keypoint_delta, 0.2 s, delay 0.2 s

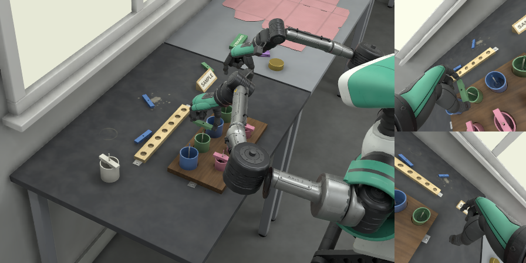R 207 1053 1550, 0 100 -1, -89 0 46, 48, tips 15 4 125, 15 90 126, 6 44 74, -10 40 66, -22 39 59. L 90 1071 1308, -2 100 1, 89 2 -46, 41, tips 15 -9 125, 15 -85 126, 7 -45 66, -10 -42 58, -22 -41 53. Base. Camera 1191, 4 65 76, 100 -7 0

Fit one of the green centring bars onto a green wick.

R500500500504500498496500502t500500500i500500500m499500500l500500499 L502513500486501508513501494t500494500i500505500m500500500r500500500l500500500 B500500500
